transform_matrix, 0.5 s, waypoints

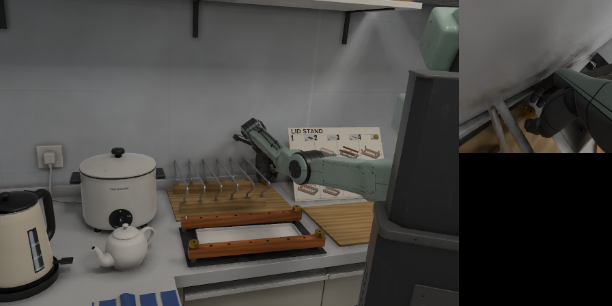R 734 446 46, 0 0 -100, 83 -55 0, 37, tips 19 28 149, 30 84 150, 9 84 150, -13 48 80. Base. Camera -761 240 619, 93 23 -30, 25 -97 5
matrix: 0.551 0.834 -0.003 0.734 0.834 -0.551 -0.003 0.446 -0.005 -0.001 -1.000 0.046; gripper: 0.037; thumb: 0.019 0.028 0.149; index: 0.030 0.084 0.150; middle: 0.009 0.084 0.150; ring: -0.013 0.048 0.080
base: 0.000 0.000 0.000

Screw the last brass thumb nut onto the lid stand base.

matrix: 0.557 0.830 0.000 0.734 0.830 -0.557 -0.002 0.446 -0.002 0.001 -1.000 0.031; gripper: 0.034; thumb: 0.020 0.031 0.148; index: 0.030 0.083 0.150; middle: 0.009 0.082 0.150; ring: -0.013 0.048 0.079
